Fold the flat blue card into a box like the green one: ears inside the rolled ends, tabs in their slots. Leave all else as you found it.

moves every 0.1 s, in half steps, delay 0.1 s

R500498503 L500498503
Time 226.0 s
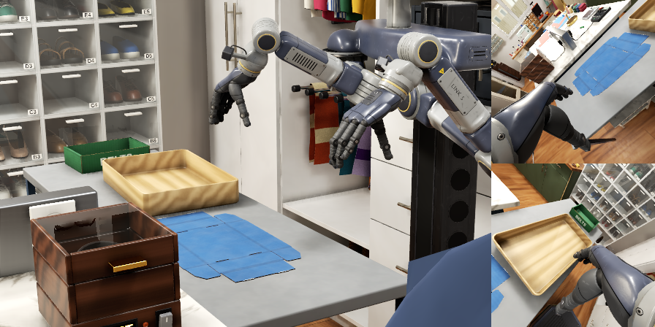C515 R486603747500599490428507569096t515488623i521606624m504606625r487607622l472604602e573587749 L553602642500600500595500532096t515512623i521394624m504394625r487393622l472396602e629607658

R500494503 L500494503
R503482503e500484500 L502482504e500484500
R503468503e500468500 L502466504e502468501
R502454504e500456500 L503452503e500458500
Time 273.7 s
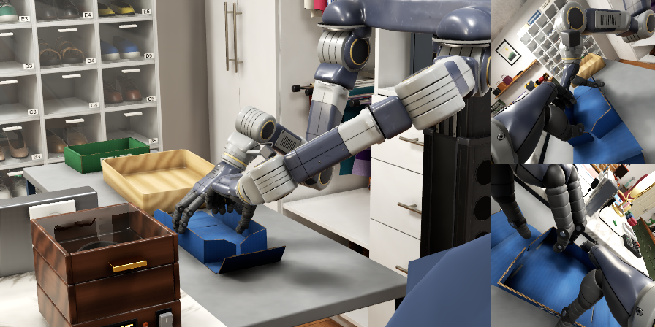C515 R479644662501600500412501453096t513464606i521628608m504629609r487626609l471620589e535631733 L489631642479589541541546421043t515482624i521424625m504424625r487423622l473421609e574562589

L512480473
Rt501504503 L525470435
Ri501499501 L533480413
L535498404e531500487
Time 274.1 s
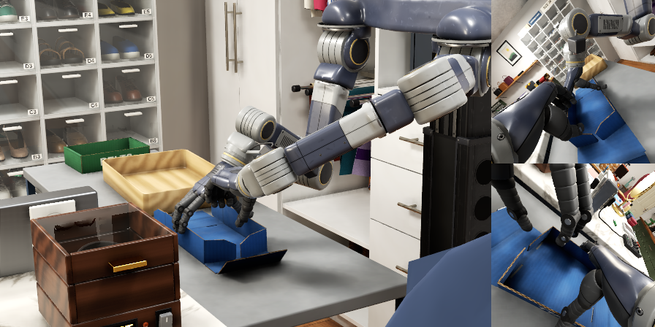C515 R479644662501600500412501453096t514463606i521628608m504629609r487626609l471620589e535631733 L490627637479589541541546421043t515482624i521424625m504424625r487423622l473421609e577559588

L537514403e520510491
Ri500498501 L535528407
L533552423
L526568446
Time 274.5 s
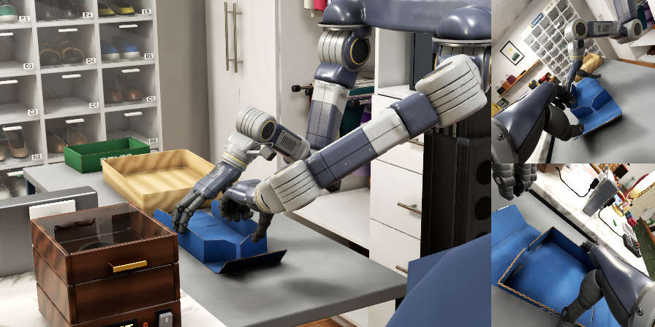C515 R479644662501600500412501453096t513463606i521628609m504629609r487626609l471620589e536631734 L497628618478588542541547422043t515482624i521424625m504424625r487423622l473421609e583561585

Rt502504504 L515548473
L505516494
Rr500498501
Rt502503502
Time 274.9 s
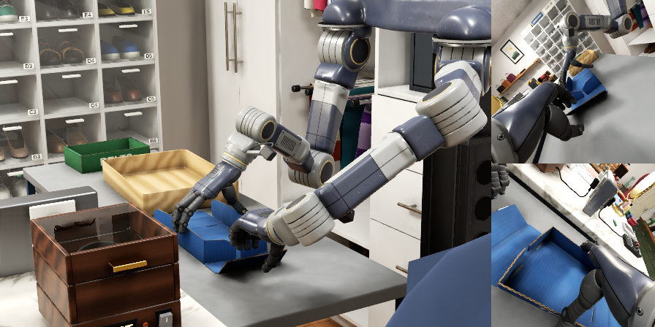C515 R479644662501600500412501453096t513464606i521627609m504629609r487626609l471620589e536631734 L502639608478588542541547422043t515482624i521424625m504424625r487423622l473421609e583569586

L499502507
L495512540493500496500
L492522572487500494500
L489524566494500498500
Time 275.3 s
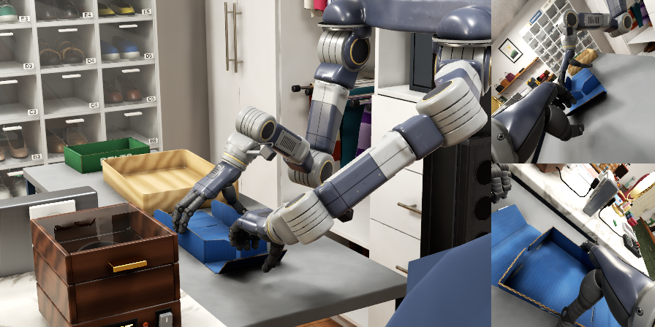C515 R479644662501600500412501453096t513464606i521627608m504629609r487626609l471620589e536631733 L502640612480590540541545421043t515482624i521424625m504424625r487423622l473421609e583568585

L484522547503500503500
L482514537507500504500
L482506534507500504500
L485498534506500502500
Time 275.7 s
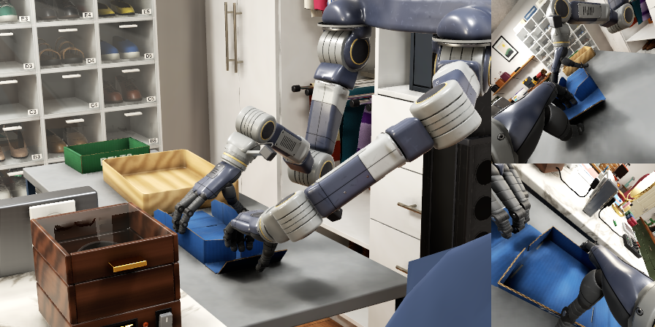C515 R479644662501600500412501453096t513463606i521627609m504629609r487626609l471620589e536631733 L499645623480590539541544420043t515482624i521424625m504424625r487423622l473421609e580570587

L486492533
L487484525e487488503
L489476519e492482501
L492472519e494478501
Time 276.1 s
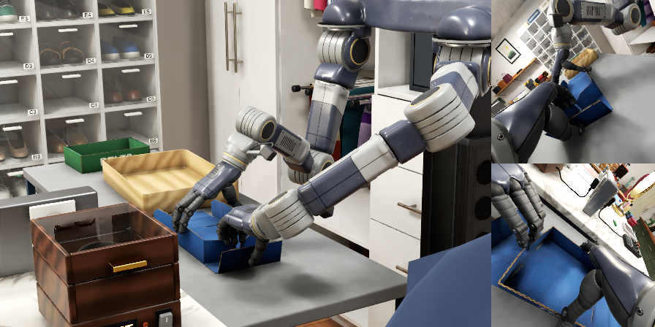C515 R479644662501600500412501453096t513463606i521627608m504629609r487626609l471620589e535632733 L495643630479589541541546421045t515484625i521424625m504424625r487423622l473421609e578570587

L492472519
L496482515t500496499
L498494506t500495499
hold
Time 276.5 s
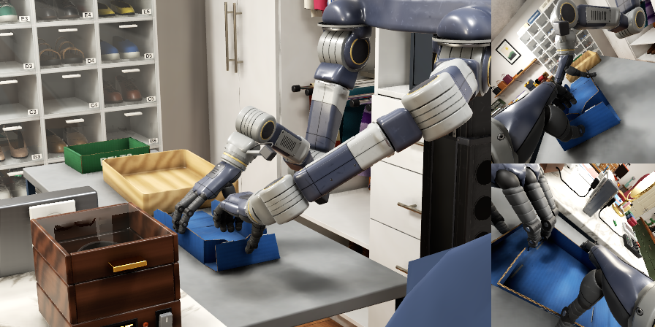C515 R479644662501600500412501453096t513463606i521628608m504629609r487626609l471620589e536631733 L494638633479589541541546421046t515485625i521424625m504424625r487423622l473421609e577566587

Lt500496500
Lt499496500
L501500498
L508504481497500500500
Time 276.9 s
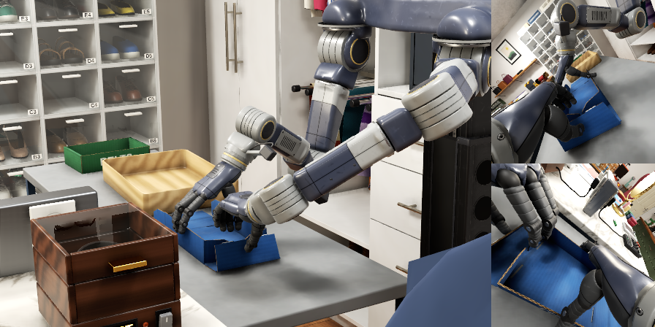C515 R479644662501600500412501453096t513463606i521628608m504629609r487626609l471620589e535631733 L494638633479588542541547421044t515483624i521424625m504424625r487423622l473421609e577566587

L516508462496500499500t500497500
L518514463489500494500
L515522473482500490500
L505528491479502491500t500501500
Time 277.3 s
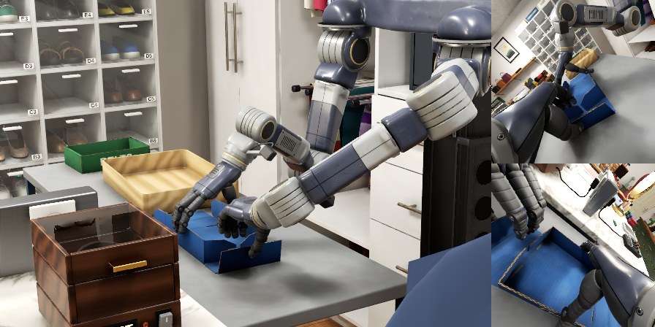C515 R479644662501600500412501453096t513463606i521627608m504629609r487626609l471620589e536631734 L497640627481591538542543420041t515480624i521424625m504424625r487423622l473421609e579565587

L498530506479502491500t500502500
L492518519485500493500t500503500
L490506525493500496500
L487498525493500496500
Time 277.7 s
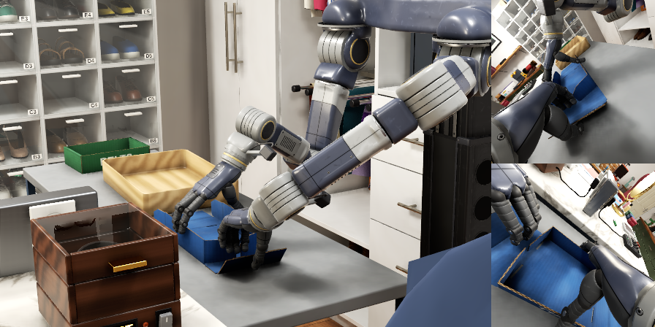C515 R479644662501600500412501453096t513463606i521627608m504629609r487626609l471620589e536631734 L497646626487596525543528414042t515481624i521424625m504424625r487423622l473421609e575561588

L488494524489500494500
L488490524485500493500
L490486525482500490500m500497501
Rr501499501 L490480528482500490500m500497501e473464519
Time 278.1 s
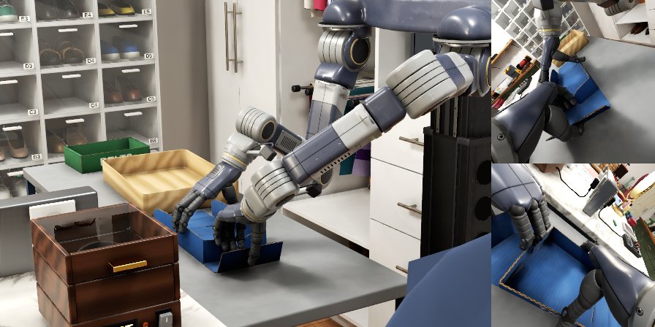C515 R479644662501600500412501453096t513463606i521627608m504629609r486626609l471620589e536631733 L495645630491598517545520413043t515484624i521426625m504426625r487424622l473421609e570556591

L490474525487500494500t501497500i500497500
Rr501498501 L493480518494500498500
Lt501496500i501495500
L501500506i500498500r500498500
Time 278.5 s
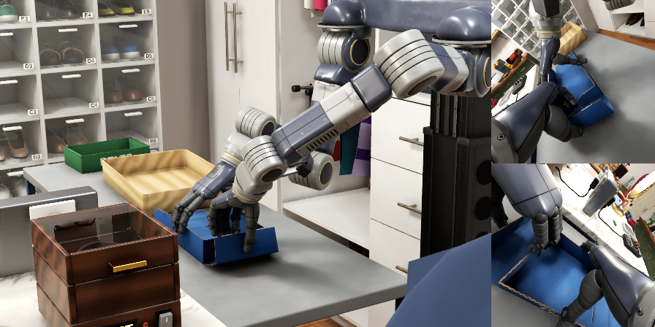C515 R479644662501600500412501453096t513463606i521627608m504629609r487626609l471620589e535632733 L493641634496600507545509411046t515485624i521424625m504423626r487425622l473421609e566549594

Lt501496500i500501500
Lt501495500r501497500
Rt501504503
Lr500496500
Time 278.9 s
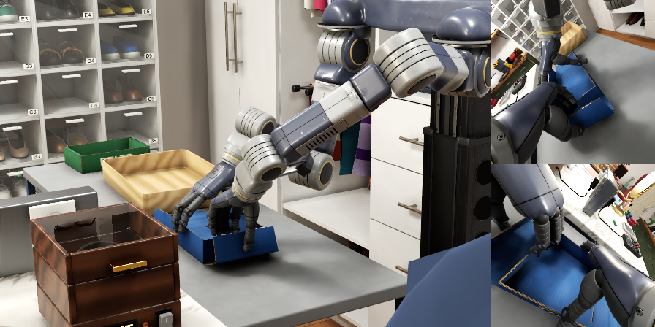C515 R479644662501600500412501453096t513463606i521627608m504629609r487626609l471620589e535632733 L493641634496600507545508411045t515484625i521424625m504423626r488425621l473421609e566549594

hold
Lr500496501
Lt500496499
L499498507497500497500
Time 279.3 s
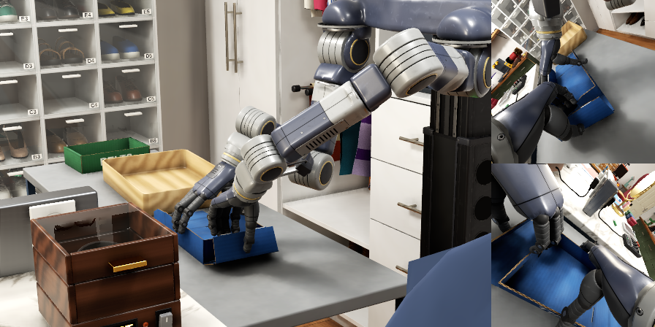C515 R479644662501600500412501453096t513463606i521627608m504629609r487626609l471620589e535632733 L493641634496600507546508411044t515483625i521424625m504423626r488424621l473421609e566549594

L495496519486500491500r499497501e474480522
Rt502504503 L489492529479502488500e466474532
L486486533r499495501e474488522
L488484527497500497500e487500510
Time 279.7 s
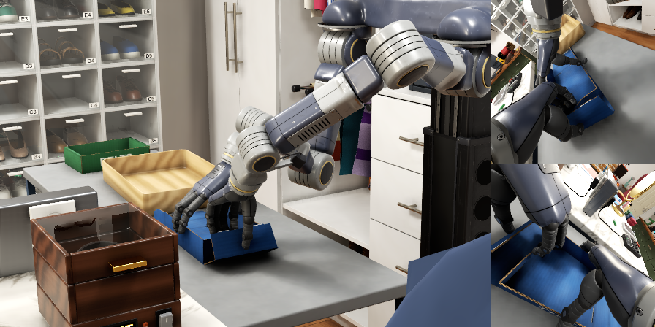C515 R479644662501600500412501453096t513463606i521627608m504629609r487626609l471620589e535631733 L492640636501600498546498411044t515482624i521424625m504423626r487424622l473421609e562545598

Rr501499501 L494490513r500497500e496504502
Lr500500499e497506500
L500500503t501497500r500502499
Rr500498501 Lr500503500
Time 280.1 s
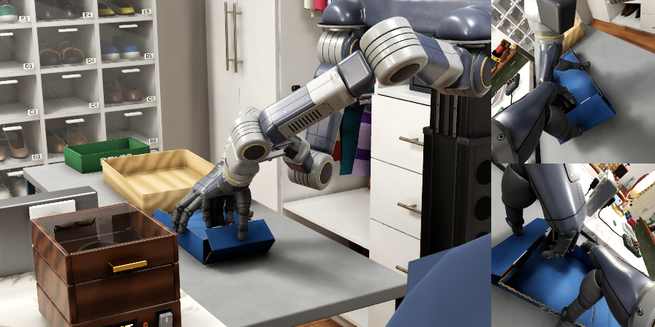C515 R479644662501600500412501453096t513463605i521627608m504629609r487626609l471620589e535631733 L490637639502600496546496411044t515482624i521424625m504423626r487420622l473421609e561544599

L499498507504500501500
L496490515516500508500
L492484519527500515500t501497500m500501500r500504500l500504500
L491486521533500517500t501492499i500503500m500503499r500502500l500502500
